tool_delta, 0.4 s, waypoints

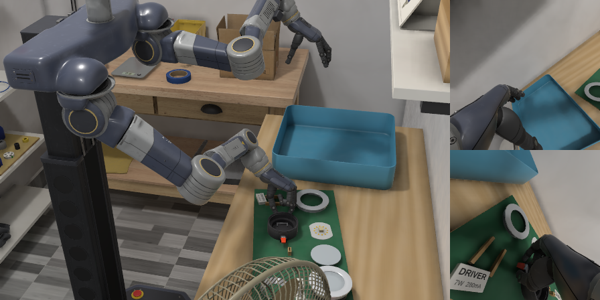R 146 991 1253, 0 93 -37, 100 -2 -6, 11, tips 15 29 124, 16 66 125, 6 43 74, -10 41 66, -21 39 60. L 241 658 1581, 0 100 0, -97 0 23, 96, tips 15 12 123, 21 -106 124, 4 -106 125, -13 -107 122, -28 -104 102. Base. Camera 1839, -1 52 85, 100 2 0

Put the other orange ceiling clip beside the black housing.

R504500500501453498500t500500500i500499500m500500500r500500500l501500499 L500500500 B500500500
